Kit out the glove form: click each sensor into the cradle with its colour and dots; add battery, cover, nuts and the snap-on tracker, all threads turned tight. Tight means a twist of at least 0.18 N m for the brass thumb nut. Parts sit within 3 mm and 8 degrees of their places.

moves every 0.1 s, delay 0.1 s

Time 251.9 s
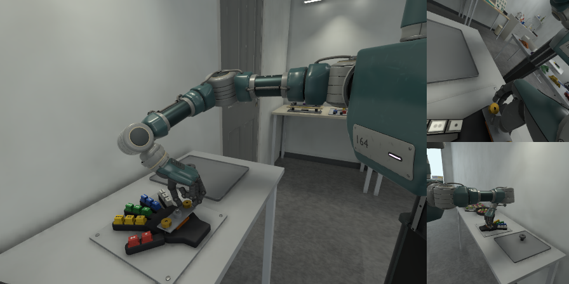C518 R478584374504600501598496519024t515527624i524566626m506566626r490540566l478539559e506510419

R501501500i500499500m500494500
Rt500500499m500494500
R501500499501502500500t501505499i499495499m500498499
R501500499501513501500t502513497i498490498m500494497r500501498l501500498
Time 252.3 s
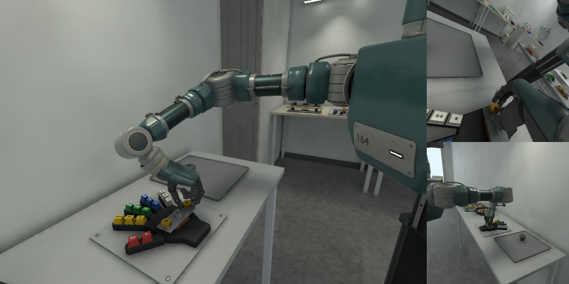C518 R478584374505600502596495526019t515528625i524564626m506561626r490540566l478539559e505510417

R500500500500526501500t502521494i498488496m500492495r500500497
R501500500500540500500t502518495i498490497l501501497e512506521
R501500499500549500500t504519494i498489496m499491496r500500497
R501500499500554501500t505521493m499490496r500500497l501500498e523503534
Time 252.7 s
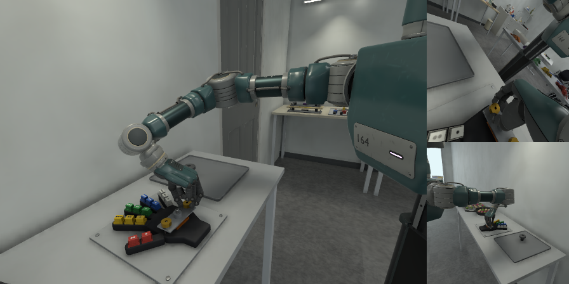C518 R478584374505600501599495491016t513530624i524562626m506560625r490540564l479539557e508512422

R501500500500555501500t505522492i498488496r500500497l500500498
R501500499500555500500r500500497l500500498e534499538
R501500499499556500500t505522493m500490495l500500498
R501500499499556501500r500501497l500501498e539494535
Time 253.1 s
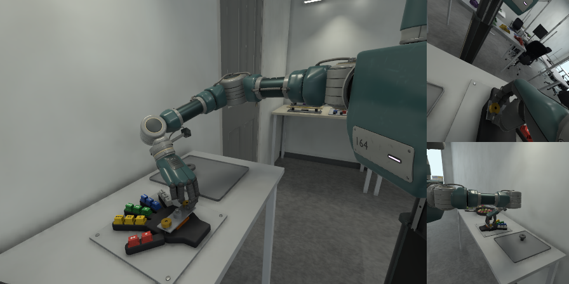C518 R478584374504600499563497422016t513530624i524562626m506560625r490540560l479540555e520512438

R502500499500554501500
R502500499500547501500
R502501499499540501500r500501498l500501498
R502501499499536501500
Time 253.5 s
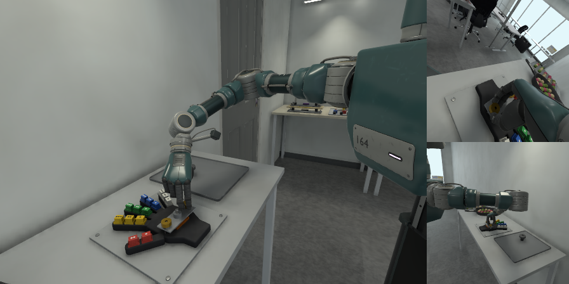C518 R478585374501600498498498400016t514530624i524562626m506560625r490541558l478541553e535509450

R502500498500532500500e508478504
R502500498500528500500t506522493r499502499e504481502
R502501498500525500500e507499504
R503501498500524500500
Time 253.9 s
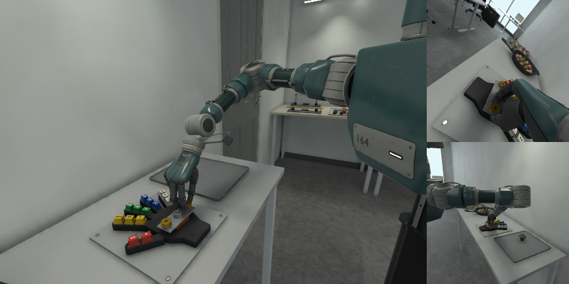C518 R478585374499600498445498416016t514530624i524562626m506560625r490542556l478542551e539502453

R503500498500526500500e508517505
R503501498500530500500
R503501498501533501500
R502501498501537501500
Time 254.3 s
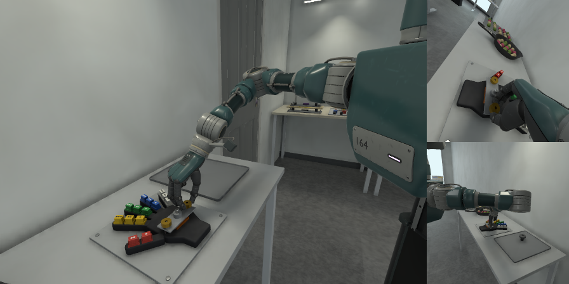C518 R478585374499600498417497444016t514530624i524562626m506560625r490543556l478542551e542508454

R502500498500544501500
R502500498500551500500e467513478
R501500497500555500500
R501500497501556501500
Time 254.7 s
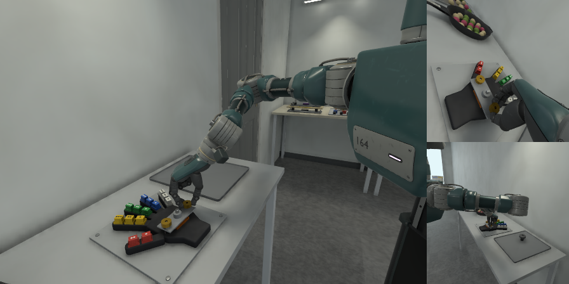C518 R478584375497600499400497504016t515530624i524562626m506560625r490543556l478542551e534514449

R501500498501555501500e460519460
R501500498501553500500e463509459
R501500498501545499500e469495464
R501500498501534500500t504516495i498491497m500494497e477486473
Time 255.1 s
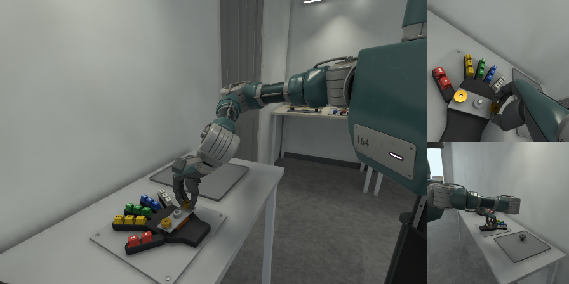C518 R478584374497600502434497575016t514530624i524562626m506560625r490543556l478542551e517521433

R501499498501519500500t501505499i500497499m500498499
Rt500499500i500501500m500501500e494491493
Rt500498500i500501500m500501500
Rt501498500i500502500m500501500
